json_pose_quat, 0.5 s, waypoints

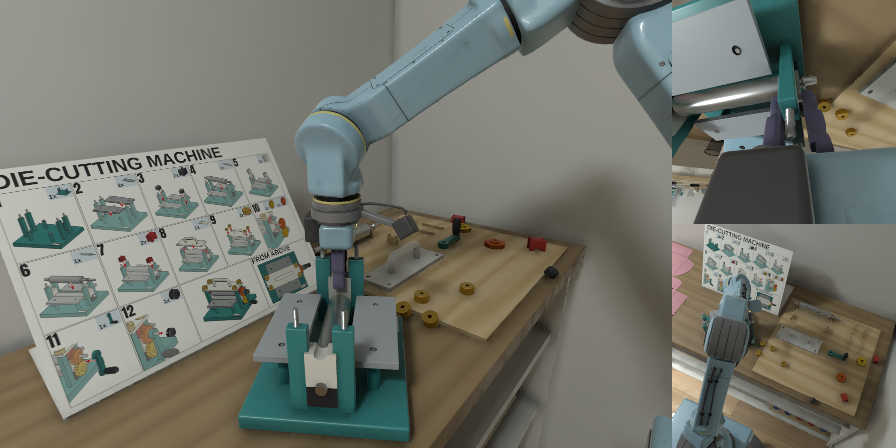R 550 102 94, 0 0 -100, 56 -83 0, 19. Base. Camera 227 464 336, 64 -70 -32, -75 -66 -3
{"arm": {"position": [0.550, 0.102, 0.094], "rotation": [0.001, 0.956, 0.293, 0.001], "gripper": 0.019}, "base": [0.000, 0.000, 0.000]}

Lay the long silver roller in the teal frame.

{"arm": {"position": [0.550, 0.103, 0.097], "rotation": [0.002, 0.955, 0.297, 0.001], "gripper": 0.034}, "base": [0.000, 0.000, 0.001]}
